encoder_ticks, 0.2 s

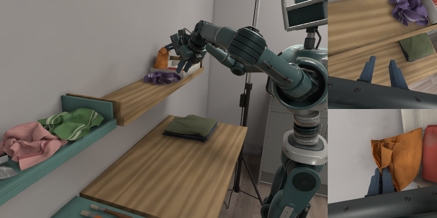R joints 76 22 -36 66 26 -62 -66, 765 -240 1303, 92 0 -39, -39 1 -92, 4. L joints 133 50 -112 109 -77 61 29, 503 155 1279, 51 -30 -81, -51 -86 0, 31. Torso joints 504. Base. Camera 109 1242 1509, 38 -86 -33, -91 -41 1
2911,2296,1636,2794,2344,1338,1292,4,3565,2611,774,3290,1173,2737,2373,31,504,0,0,2048

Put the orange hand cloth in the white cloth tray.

2892,2302,1637,2807,2338,1348,1299,0,3565,2612,774,3291,1173,2737,2373,31,504,0,0,2048
